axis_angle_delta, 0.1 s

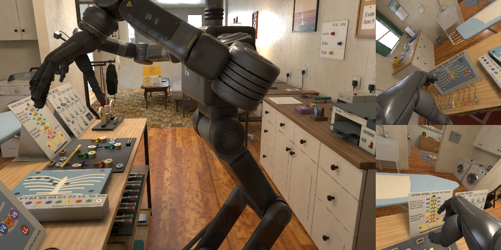R 524 -478 1128, 27 19 -94, 59 -80 0, 32, tips 15 15 125, 15 78 125, 6 44 74, -10 40 66, -21 39 60. L 422 354 1178, -1 2 -100, -100 0 1, 96, tips 15 12 123, 21 -106 124, 4 -106 125, -13 -107 122, -28 -104 102. Base. Camera 378 1037 1297, -28 -92 -27, -95 30 -2

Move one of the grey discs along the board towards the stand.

right position: -0.1 -0.4 -0.2; rotation: 0.98 -0.09 0.20 0.2; gripper: 3.1; thumb: 0.0 0.0 0.0; index: 0.0 0.0 0.0; middle: 0.0 0.0 0.0; ring: 0.0 0.0 0.0; little: 0.0 0.0 0.0
left position: 0.0 -0.4 0.1; rotation: 1.00 0.04 0.00 0.3
base: 0.0 0.0 0.0
